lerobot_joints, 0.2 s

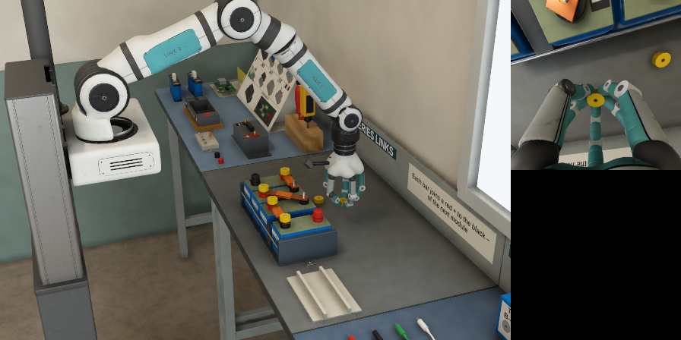R joints 1 60 81 0 39 -23, 671 -10 925, 0 0 -100, 93 37 0, 21, tips 0 -19 146, 17 -5 146, 11 15 146, -11 14 147, -18 -7 146. Torso joints 862. Base. Camera -42 -1555 1858, 26 86 -44, 95 -30 -3
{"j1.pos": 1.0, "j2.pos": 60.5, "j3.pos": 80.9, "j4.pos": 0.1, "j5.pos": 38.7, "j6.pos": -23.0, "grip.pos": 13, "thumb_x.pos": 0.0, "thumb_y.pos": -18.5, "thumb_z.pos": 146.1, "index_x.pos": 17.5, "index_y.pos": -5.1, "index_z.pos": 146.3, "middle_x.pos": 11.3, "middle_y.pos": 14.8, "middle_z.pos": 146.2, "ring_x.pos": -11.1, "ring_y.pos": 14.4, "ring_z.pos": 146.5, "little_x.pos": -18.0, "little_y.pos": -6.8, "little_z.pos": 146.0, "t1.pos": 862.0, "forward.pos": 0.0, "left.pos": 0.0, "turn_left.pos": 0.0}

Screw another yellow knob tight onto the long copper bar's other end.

{"j1.pos": 1.0, "j2.pos": 54.9, "j3.pos": 85.0, "j4.pos": -0.1, "j5.pos": 40.2, "j6.pos": -48.7, "grip.pos": 4, "thumb_x.pos": 0.0, "thumb_y.pos": -6.8, "thumb_z.pos": 139.8, "index_x.pos": -0.5, "index_y.pos": 0.0, "index_z.pos": 136.2, "middle_x.pos": -0.1, "middle_y.pos": 0.9, "middle_z.pos": 136.1, "ring_x.pos": 0.5, "ring_y.pos": -0.7, "ring_z.pos": 135.5, "little_x.pos": -1.3, "little_y.pos": -0.4, "little_z.pos": 136.0, "t1.pos": 862.0, "forward.pos": 0.0, "left.pos": 0.0, "turn_left.pos": 0.0}
